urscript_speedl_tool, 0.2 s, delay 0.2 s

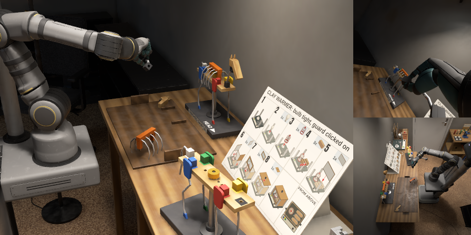R -98 404 1230, 17 83 54, 53 -54 65, 5, tips 13 27 104, 13 51 105, 5 37 54. Base. Camera 761, 0 44 90, 100 0 0

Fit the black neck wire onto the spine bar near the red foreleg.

speedl(in_tool([0.037, 0.017, -0.116, -0.06, -0.12, -0.35]), a=5)
rq_move(255)
set_thumb([0.000, 0.000, 0.000])
set_index([0.000, 0.000, 0.000])
set_middle([0.000, 0.000, 0.000])
set_base([0.000, 0.000, 0.00])
